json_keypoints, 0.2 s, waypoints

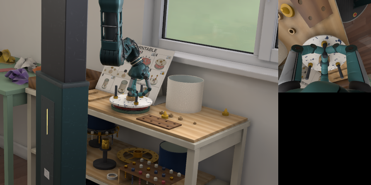R 357 179 878, -3 2 -100, -70 71 4, 7, tips 0 -11 135, 10 6 136, -10 6 136. Base. Camera -869 -1530 1449, 57 78 -25, 82 -57 6
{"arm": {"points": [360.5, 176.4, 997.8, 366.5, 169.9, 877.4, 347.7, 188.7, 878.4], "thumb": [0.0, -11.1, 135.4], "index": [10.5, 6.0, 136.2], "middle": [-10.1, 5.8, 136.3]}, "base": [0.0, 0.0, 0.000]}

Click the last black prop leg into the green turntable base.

{"arm": {"points": [360.4, 176.4, 988.8, 364.1, 172.2, 868.5, 350.0, 186.4, 869.2], "thumb": [0.0, 1.9, 125.5], "index": [-7.7, -4.8, 118.4], "middle": [8.6, -5.0, 118.5]}}
